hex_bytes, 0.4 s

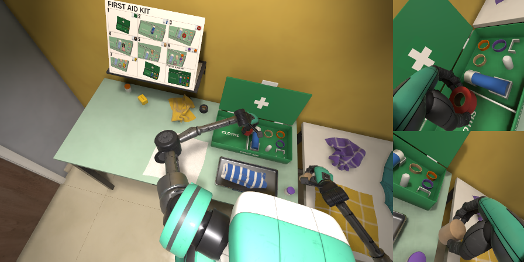R 568 876 254, 4 99 11, 43 -12 90, 33, tips 15 21 124, 24 70 125, 6 69 125, -10 43 56, -22 42 51. L 319 889 512, 0 100 0, -77 0 -64, 46, tips 15 -15 124, 24 -76 126, 7 -77 125, -10 -42 56, -22 -42 51. Base. Camera 1019, 5 87 48, 100 -5 0

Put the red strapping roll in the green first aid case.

800800800800800800CF5800800800800800800800800800800800800800800800ABD6A07FB7F97F1959AAE800800800800800800800800800800800800800800800800800800
